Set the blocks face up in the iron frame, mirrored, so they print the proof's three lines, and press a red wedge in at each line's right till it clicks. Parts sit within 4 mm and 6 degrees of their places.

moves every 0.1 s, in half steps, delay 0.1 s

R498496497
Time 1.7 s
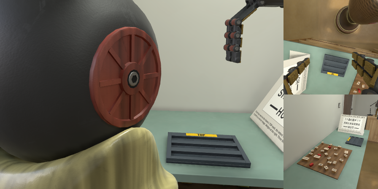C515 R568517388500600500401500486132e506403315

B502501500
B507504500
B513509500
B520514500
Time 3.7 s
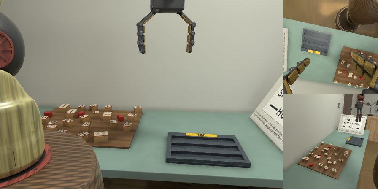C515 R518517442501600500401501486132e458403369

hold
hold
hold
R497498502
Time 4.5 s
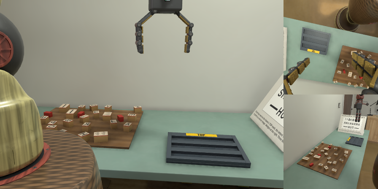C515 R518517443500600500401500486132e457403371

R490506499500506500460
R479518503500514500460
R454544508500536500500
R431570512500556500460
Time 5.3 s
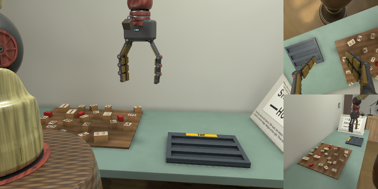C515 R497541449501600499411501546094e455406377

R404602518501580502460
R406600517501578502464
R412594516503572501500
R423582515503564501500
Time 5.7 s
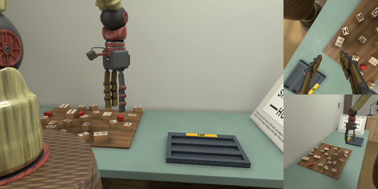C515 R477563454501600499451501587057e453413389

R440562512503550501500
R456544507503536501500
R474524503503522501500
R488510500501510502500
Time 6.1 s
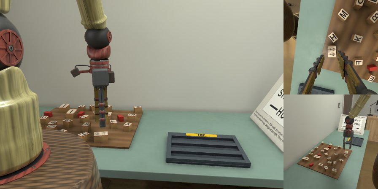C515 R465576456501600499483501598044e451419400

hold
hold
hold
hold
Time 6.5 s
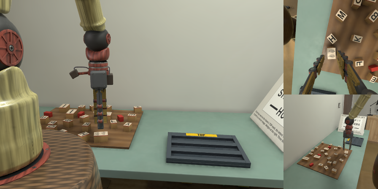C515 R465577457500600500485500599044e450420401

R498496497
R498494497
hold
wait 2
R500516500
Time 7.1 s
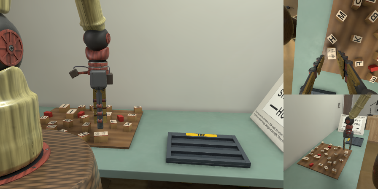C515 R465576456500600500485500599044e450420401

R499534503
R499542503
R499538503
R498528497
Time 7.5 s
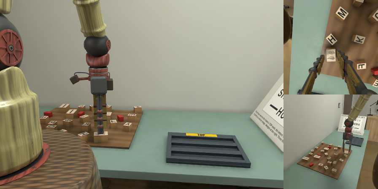C515 R465583457500600499485501599044e451424405

R500516496
hold
hold
hold
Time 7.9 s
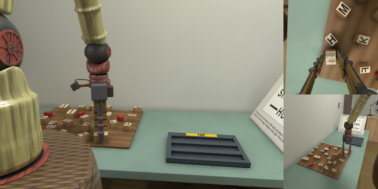C515 R465587457500600499485501599044e452427408

R499498498500500500480
hold
hold
hold
hold
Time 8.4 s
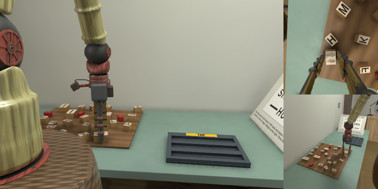C515 R465587457500600499485501599043e452427408

hold
hold
hold
hold
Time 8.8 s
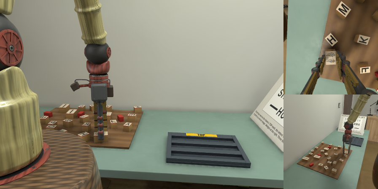C515 R465587457500600500485501599033e452427408

hold
R499484498
R499468498
R502448499
R508436498
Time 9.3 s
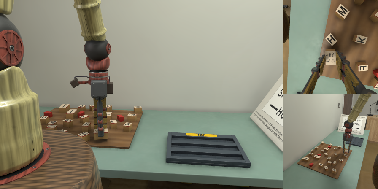C515 R465583457500600500485500599033e452425406

R531444498500504500500
R559464498500508500500
R595484500500512500500
R621494501500514500500
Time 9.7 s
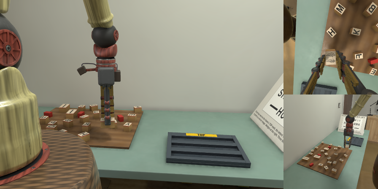C515 R474574457500600500489500599033e453419399

R633498499500516500500
R637498497499516498500
R635500498500516496500
R632504497500514496500
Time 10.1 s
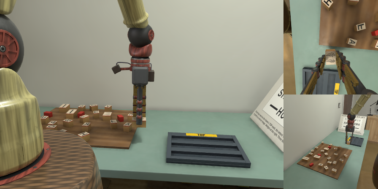C515 R499574457498600500499500600033e467423400

R621506497501514497500
R608508500501512497500
R584510497500510496500
R559508498500506496500
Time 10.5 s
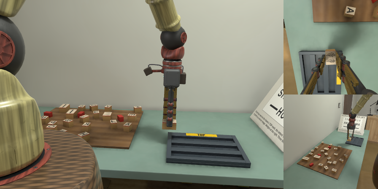C515 R528576457499600500510500599033e481429401

R531502498501504497500
R513498499
R503498498
hold
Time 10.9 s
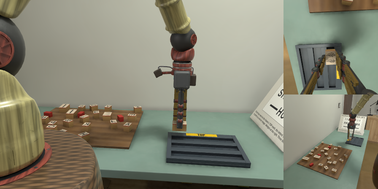C515 R534577457500600500513500599033e486432402

hold
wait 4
R496496498
hold
hold
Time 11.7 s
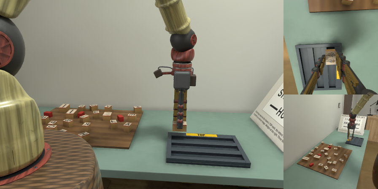C515 R534577457500600500513500599033e486432402

hold
R499512498
R499528498
R499532498
R500524500
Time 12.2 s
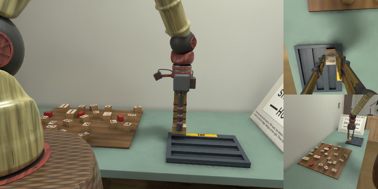C515 R534579457500600500513500599033e487434404

R499518498
R496516498
R496510498
R496506498
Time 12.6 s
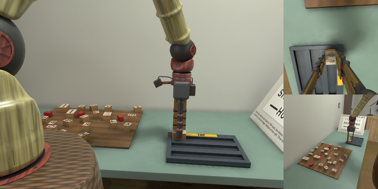C515 R534585457500600500513500599033e489437405

hold
R499498498
hold
hold
R499496498500500500511
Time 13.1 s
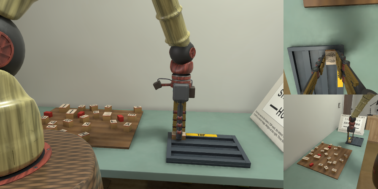C515 R534587457500600500513500599033e489438406

hold
hold
hold
hold
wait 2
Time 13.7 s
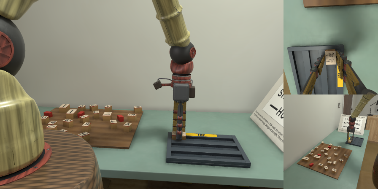C515 R534587457500600500513500599043e489438406

hold
hold
R498486497
R496474498
R489454502500498500500
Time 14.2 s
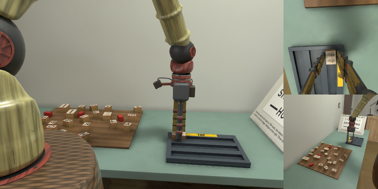C515 R534587457500600500513500599044e489437406

R476444510500496500500
R447452524500492500500
R417468536500488500500
R398484548500484500500
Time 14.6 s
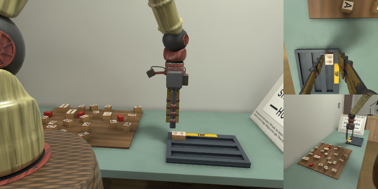C515 R526577460500600500508500600044e483431404

R390492550500482500500
R386496550500480500500
R386496550501480502500
R386502550499482503500
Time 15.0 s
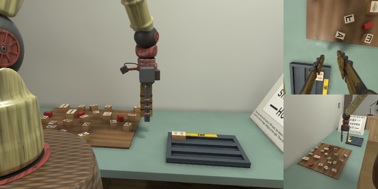C515 R502575472501600500495500600044e470429408

R389504548499482503500
R397508546501482502500
R408508542503486501500
R428508530501490502500
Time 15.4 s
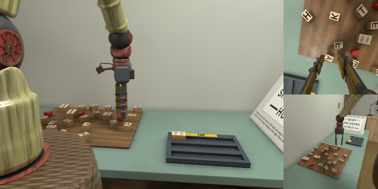C515 R480577483501600499482501598044e459430415

R448508521501492502500
R469506511501494502500
R487502505
hold
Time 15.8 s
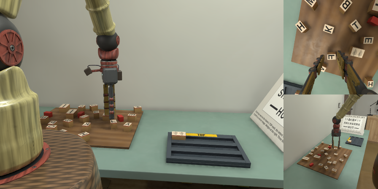C515 R470579487501600499477501597044e453432418

R499496498
hold
hold
R499510498
R500524500
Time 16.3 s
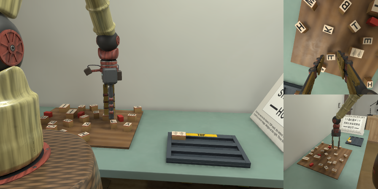C515 R470579487501600500477500597044e453432419

R499532498
R499528498
R499520498
R499508498
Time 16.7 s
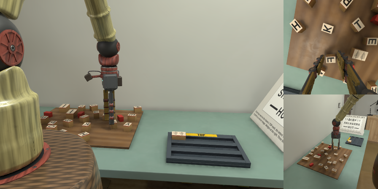C515 R470585488500600499477501597044e454436422

R498502497
hold
hold
R499496498500500500480
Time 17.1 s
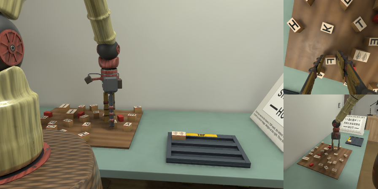C515 R470587488500600500477500597044e454437422

hold
hold
hold
hold
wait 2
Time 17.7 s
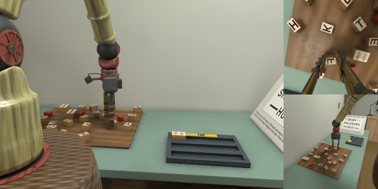C515 R470587488500600500477500597034e454437422

hold
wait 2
R499486498
R499472498
R501454497
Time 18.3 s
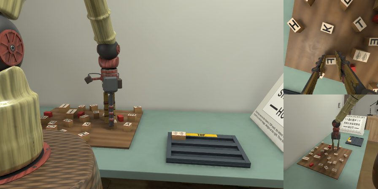C515 R470586488500600500477500597033e454436422

R504444495500496500500
R522450490500478500500
R540468481500456500500
R563484473501434502500
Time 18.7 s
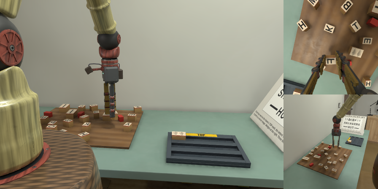C515 R472577487501600500470500595033e454431417

R581492465500416500500
R590496460500406500500
R590498460499404498500
R590498460499404498500
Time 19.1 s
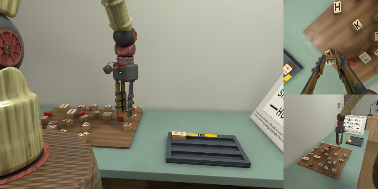C515 R488575480499600501423499563033e462429412

R590496460499404498500
R591496461502404499500
R590496460502402499500
R588498461501402497500
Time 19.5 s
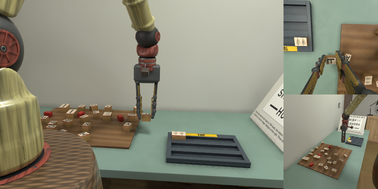C515 R508575472499600500400499497033e472430409

R588498461501404497500
R589500462499404498500
R587502463499406498500
R581504465501412497500
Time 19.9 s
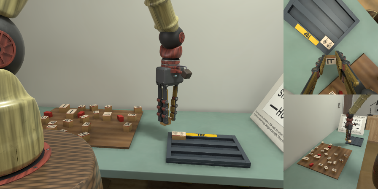C515 R527575463499600500427499432033e482432405

R570508466502422499500
R555508475502440499500
R537508481499456498500
R520502491501474497500
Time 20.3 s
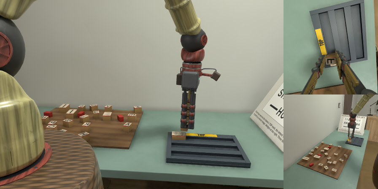C515 R543578457499600500475500403033e491435402

R509498495501488497500
hold
hold
hold
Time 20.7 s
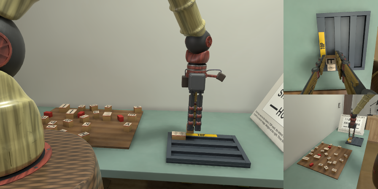C515 R546578455500600500487500401033e492436402

R498508497500498500500
R498518497
R498522497
R499520498
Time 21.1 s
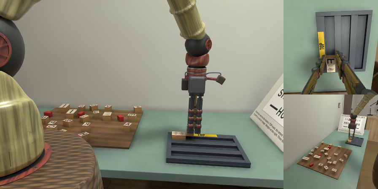C515 R546581455500600500488500401033e493438403

R496518498
R496516498
R497512499
R496508498
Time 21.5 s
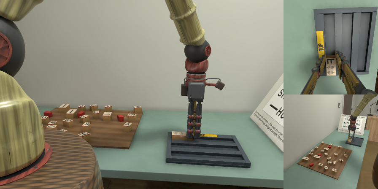C515 R546586455500600500488500401033e494440404

hold
hold
R499498498500500500511
hold
hold
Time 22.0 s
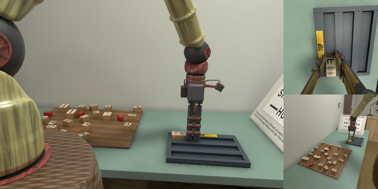C515 R546587455500600500488500401033e495441405

hold
hold
hold
R499492498
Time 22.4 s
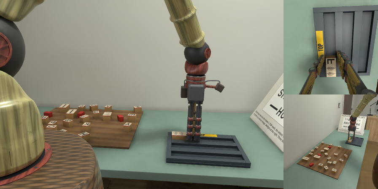C515 R546587455500600500488500401044e495441405

R498484497
R497472499
R490456506500506500500
R478446518500516500500
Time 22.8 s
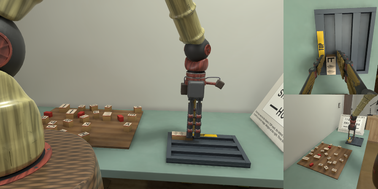C515 R546585455500600500488500401044e494440404

R456452544500540500500
R429470569498562501500
R412486588498576501500
R406494596500584500500
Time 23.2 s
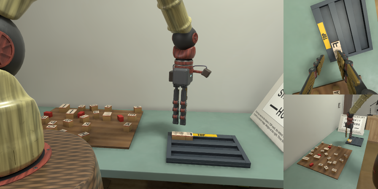C515 R534576467500600500455500411044e487435406

R404496597502586499500
R403496596503588501500
R403498596501588502500
R405502595501586502500
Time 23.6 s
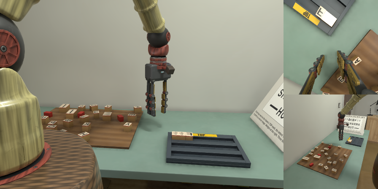C515 R514575488500600500410500456044e477438417

R411508589502578499500
R421510578502570499500
R437510559503556501500
R457506541503540501500
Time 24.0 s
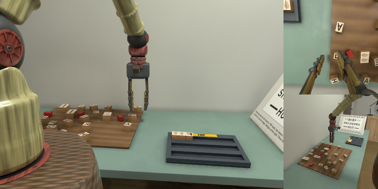C515 R496578507501600499401501510044e467444428

R476502523501522502500
R488500511501510502500
hold
hold
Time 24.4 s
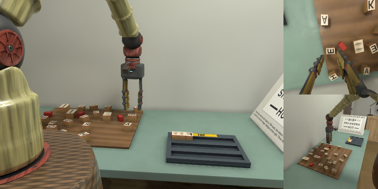C515 R491579512500600499403500525044e465447431

hold
R498510497
R498524497
R498532497
